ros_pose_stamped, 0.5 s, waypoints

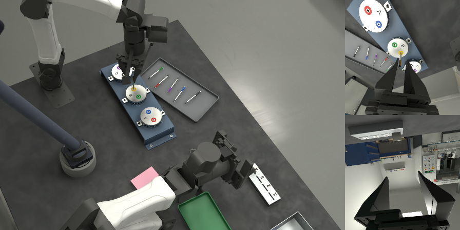R 348 -295 129, 97 0 -25, -2 100 -7, 75. L 243 105 115, 2 1 -100, -66 75 -1, 20. Camera -198 -674 1306, 33 43 -84, 83 -55 5
right_pose: {position: {x: 0.3482, y: -0.2951, z: 0.1291}, orientation: {x: -0.029, y: 0.790, z: -0.023, w: 0.612}}
right_gripper: {position: 0.0750}
left_pose: {position: {x: 0.2430, y: 0.1054, z: 0.1151}, orientation: {x: -0.350, y: 0.936, z: 0.003, w: 0.014}}
left_gripper: {position: 0.0199}

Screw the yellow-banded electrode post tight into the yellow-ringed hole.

right_pose: {position: {x: 0.3482, y: -0.2949, z: 0.1290}, orientation: {x: -0.030, y: 0.790, z: -0.023, w: 0.612}}
left_pose: {position: {x: 0.2501, y: 0.1053, z: 0.1162}, orientation: {x: -0.636, y: 0.772, z: -0.006, w: 0.015}}
